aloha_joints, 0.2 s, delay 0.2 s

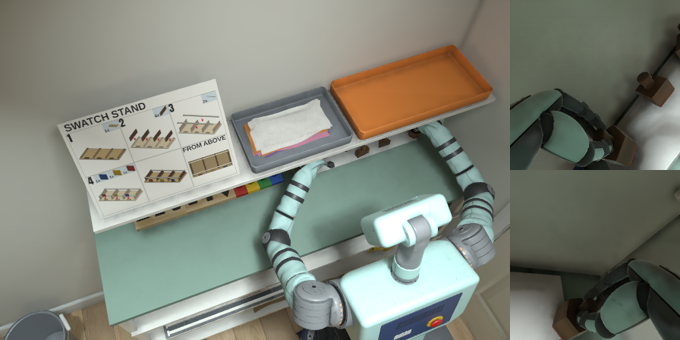R joints 44 53 -8 84 54 -100 87, 630 -468 76, 11 1 -99, 70 -71 7, 12, tips 13 26 104, 18 51 105, 3 49 105. L joints 66 14 -31 80 43 -95 67, 656 7 77, 13 -2 -99, -98 16 -13, 11, tips 13 -28 104, 18 -52 105, 4 -52 105. Torso joints 172. Base. Camera -140 433 1449, 51 -15 -85, -34 -94 -4
[1.159, 0.248, -0.549, 1.393, 0.747, -1.652, 1.164, 0.14, 0.013, -0.028, 0.104, 0.018, -0.052, 0.105, 0.004, -0.052, 0.105, 0.776, 0.918, -0.134, 1.467, 0.938, -1.743, 1.522, 0.14, 0.013, 0.026, 0.104, 0.018, 0.051, 0.105, 0.003, 0.049, 0.105, 0.172, 0.000, 0.000, 0.000]

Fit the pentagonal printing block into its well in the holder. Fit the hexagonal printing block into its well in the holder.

[1.108, 0.283, -0.559, 1.539, 0.818, -1.703, 1.150, 0.00, 0.014, -0.042, 0.099, 0.017, -0.043, 0.102, 0.004, -0.047, 0.103, 0.677, 0.939, -0.154, 1.710, 0.910, -1.788, 1.531, 0.00, 0.014, 0.041, 0.099, 0.017, 0.042, 0.102, 0.004, 0.045, 0.103, 0.172, 0.000, 0.000, 0.000]
